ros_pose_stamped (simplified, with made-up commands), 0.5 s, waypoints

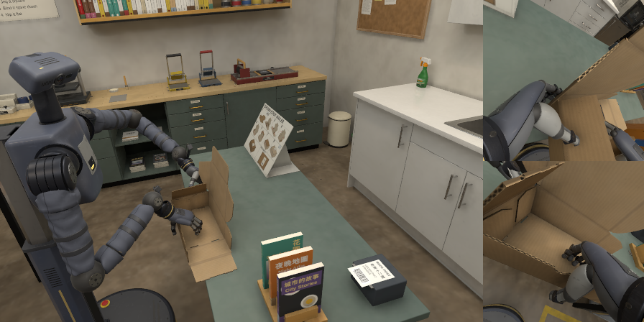R 397 -49 819, -3 12 -99, 100 0 -3, 76, tips 15 0 124, 21 91 126, 4 92 123, -12 86 122, -28 88 109. L 496 99 891, -20 -88 -43, -90 -1 43, 91, tips 14 9 124, 21 -96 127, 4 -99 125, -13 -102 121, -27 -97 106. Base. Camera 390 -1094 1664, 22 86 -47, 96 -28 -6
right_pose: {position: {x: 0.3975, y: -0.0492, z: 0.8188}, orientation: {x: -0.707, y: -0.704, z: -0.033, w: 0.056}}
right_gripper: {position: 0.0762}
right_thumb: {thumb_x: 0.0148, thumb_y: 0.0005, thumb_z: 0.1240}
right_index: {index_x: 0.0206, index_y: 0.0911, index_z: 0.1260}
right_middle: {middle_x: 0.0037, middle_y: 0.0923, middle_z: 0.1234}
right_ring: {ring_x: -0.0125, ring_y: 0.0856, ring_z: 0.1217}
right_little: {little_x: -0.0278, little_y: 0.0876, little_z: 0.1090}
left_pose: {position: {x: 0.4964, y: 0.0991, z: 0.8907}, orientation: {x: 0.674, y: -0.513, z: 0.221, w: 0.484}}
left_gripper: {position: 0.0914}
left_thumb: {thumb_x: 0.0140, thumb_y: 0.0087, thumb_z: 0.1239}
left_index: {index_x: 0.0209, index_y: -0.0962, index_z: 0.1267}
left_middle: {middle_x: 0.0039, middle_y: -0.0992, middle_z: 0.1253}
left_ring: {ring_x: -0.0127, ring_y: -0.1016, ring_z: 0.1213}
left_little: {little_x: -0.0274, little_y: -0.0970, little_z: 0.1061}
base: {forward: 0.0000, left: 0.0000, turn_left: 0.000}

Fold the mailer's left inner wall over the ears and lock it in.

right_pose: {position: {x: 0.3963, y: -0.0499, z: 0.8067}, orientation: {x: -0.707, y: -0.705, z: -0.019, w: 0.058}}
right_gripper: {position: 0.0747}
right_thumb: {thumb_x: 0.0147, thumb_y: 0.0021, thumb_z: 0.1243}
right_index: {index_x: 0.0205, index_y: 0.0913, index_z: 0.1259}
right_middle: {middle_x: 0.0045, middle_y: 0.0894, middle_z: 0.1257}
right_ring: {ring_x: -0.0125, ring_y: 0.0863, ring_z: 0.1218}
right_little: {little_x: -0.0278, little_y: 0.0882, little_z: 0.1090}
left_pose: {position: {x: 0.4969, y: 0.0865, z: 0.8847}, orientation: {x: 0.719, y: -0.491, z: 0.257, w: 0.418}}
left_gripper: {position: 0.0851}
left_thumb: {thumb_x: 0.0149, thumb_y: 0.0052, thumb_z: 0.1255}
left_index: {index_x: 0.0208, index_y: -0.0944, index_z: 0.1255}
left_middle: {middle_x: 0.0039, middle_y: -0.0964, middle_z: 0.1253}
left_ring: {ring_x: -0.0127, ring_y: -0.1015, ring_z: 0.1221}
left_little: {little_x: -0.0277, little_y: -0.0931, little_z: 0.1077}
base: {forward: 0.0000, left: 0.0000, turn_left: -0.001}
